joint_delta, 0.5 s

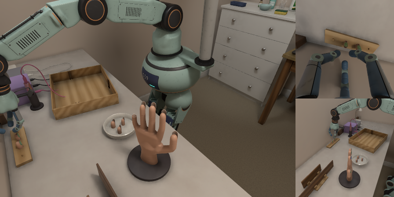R joints -2 66 43 -1 55 -73, 732 25 85, 19 0 -98, 24 97 5, 26, tips 0 -21 147, 18 11 147, -18 11 147. Torso joints 308. Base. Camera 610 724 579, -47 -66 -59, -81 58 -1

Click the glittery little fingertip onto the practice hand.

R499527511499462502491t500505500i496497500m504497500
